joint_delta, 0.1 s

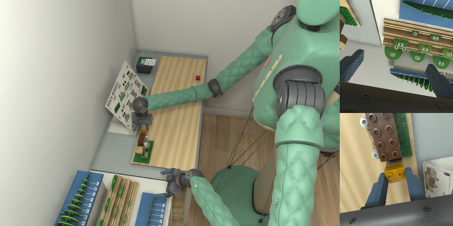R joints 27 4 -41 88 21 -106 127, 720 71 919, 0 0 -100, 100 9 0, 31. L joints -3 71 -45 128 -13 -50 85, 534 393 950, 77 0 -64, 0 100 0, 110. Torso joints 945. Base. Camera 358 891 2112, 16 -62 -77, -97 -23 -1

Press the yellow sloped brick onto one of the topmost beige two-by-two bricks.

R499501500502500499501510 L499501500501498499501500 B500500500
